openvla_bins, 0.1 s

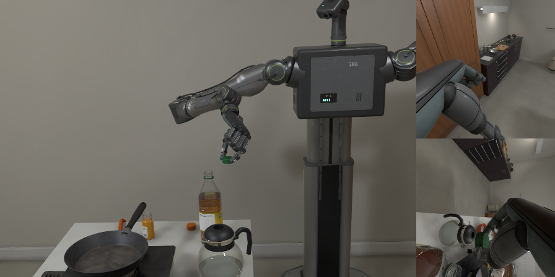R 69 65 1523, -43 88 -20, 68 17 -72, 15, tips 18 34 147, 17 81 148, 8 54 74, -12 51 67, -26 50 60. L 935 -335 1457, -22 95 -23, -72 0 70, 114, tips 18 13 147, 25 -124 148, 5 -124 149, -15 -125 145, -33 -123 122. Camera 1656, -6 -96 -27

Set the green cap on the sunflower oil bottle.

116 130 131 129 132 129 1 128 128 128 128 128 128 128 128 128 128 128 128 128 128 128 128 128 128 128 128 128 255 128 128 128 128 128 128 128 128 128 128 128 128 128 128 128
